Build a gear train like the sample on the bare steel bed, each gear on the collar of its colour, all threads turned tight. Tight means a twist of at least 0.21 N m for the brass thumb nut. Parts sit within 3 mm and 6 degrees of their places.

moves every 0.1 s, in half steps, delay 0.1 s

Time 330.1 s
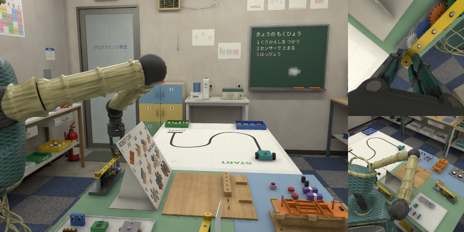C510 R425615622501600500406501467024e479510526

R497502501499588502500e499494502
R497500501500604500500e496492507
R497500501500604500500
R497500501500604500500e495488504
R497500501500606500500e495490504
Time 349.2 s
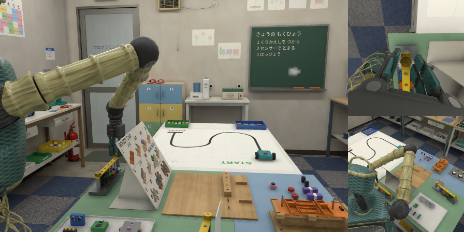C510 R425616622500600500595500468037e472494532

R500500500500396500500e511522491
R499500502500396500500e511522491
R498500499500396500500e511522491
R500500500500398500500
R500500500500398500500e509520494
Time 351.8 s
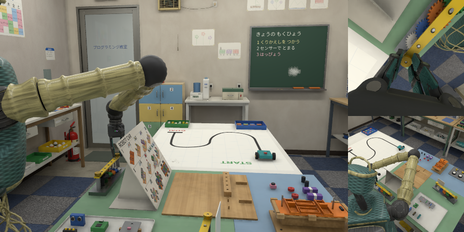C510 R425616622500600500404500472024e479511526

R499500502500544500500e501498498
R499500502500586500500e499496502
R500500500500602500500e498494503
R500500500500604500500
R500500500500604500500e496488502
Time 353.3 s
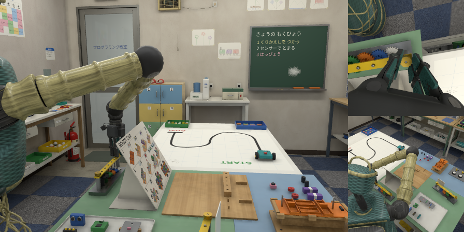C510 R425616622500600500571500570024e476502529

R500500500500604500500e490480508
R500500500498602499500e493486507
R500498500498602499500
R500498500500600500500e489480509
R500498500500588500500
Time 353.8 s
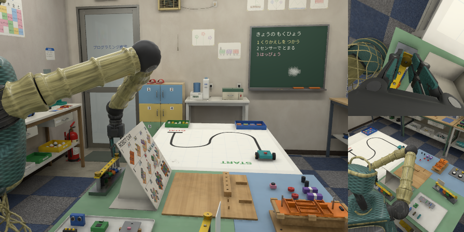C510 R425616622500600500598500482024e473497531

R500498500500576500500e490482508
R500498500500570500500
R500498500500568500500e491486506
R500498500500568500500
R500498500500570500500e490486508
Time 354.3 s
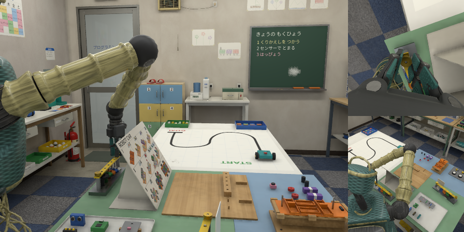C510 R425616622500600500570500429024e471493533

R500498500500570500500
R500498500500568500500e487482508
R500498500500568500500
R500498500500568500500e486482510
R500498500500570500500
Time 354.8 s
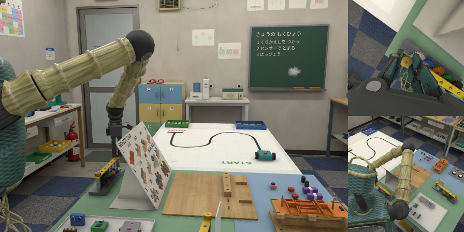C510 R425616622500600500507500400024e467487535

R500498500500570500500e485480512
R500498500500570500500
R500498500500566500500e483480511
R500500500500482500500e505508496
hold
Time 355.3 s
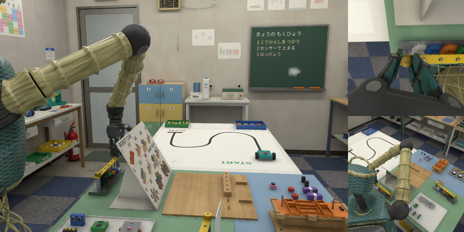C510 R425616622500600500469500405025e465484537

hold
hold
hold
R500500500500504500500
R500500500500506500500
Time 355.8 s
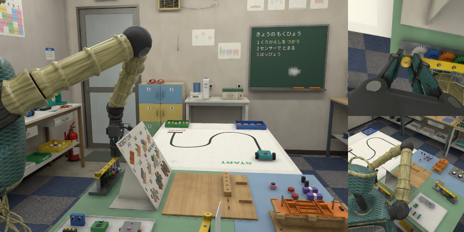C510 R425616622500600500476500403024e465484537

hold
hold
hold
R500500500500502500514
hold
hold
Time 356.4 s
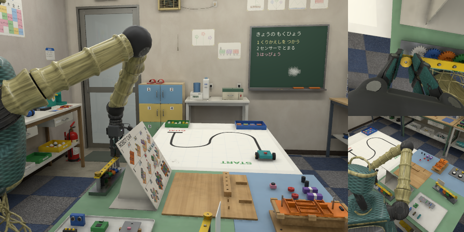C510 R425616622500600500474500403038e465484537

hold
hold
hold
R497474498
R491446496498500499522e493468481
R477422487e490454472
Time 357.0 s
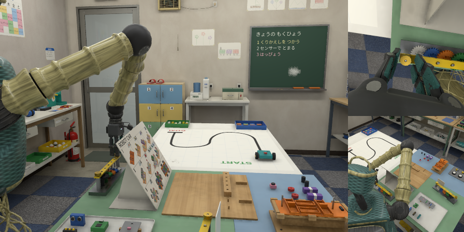C510 R425613622500600500474500404038e465483536

R464414478e487446465
R461414476e483444465
R461422476e483452467
R466436480e487462472
R472452484e490472479
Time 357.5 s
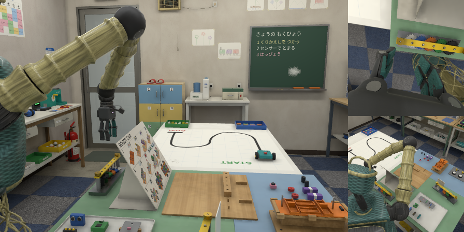C510 R415591616500600500474500403060e461469527

R479470488e492482487
R486484493e494490494
R492494497e498496499
hold
R498500499
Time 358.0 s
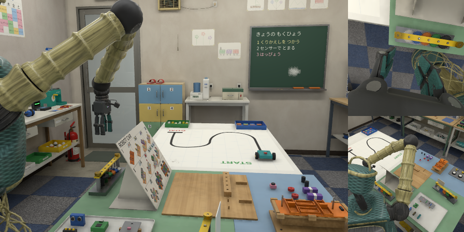C510 R411585614500600500474500403060e459464524

hold
hold
hold
hold
hold
hold
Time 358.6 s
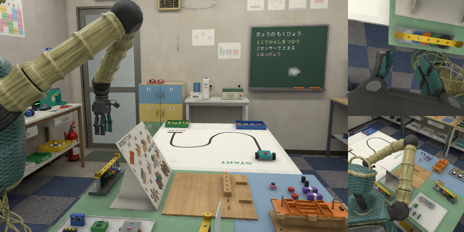C510 R411585613500600500474500404060e459464524

hold
hold
hold
hold
hold
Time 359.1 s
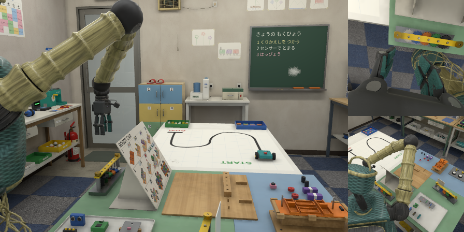C510 R411585613500600500474500404060e459464524

done
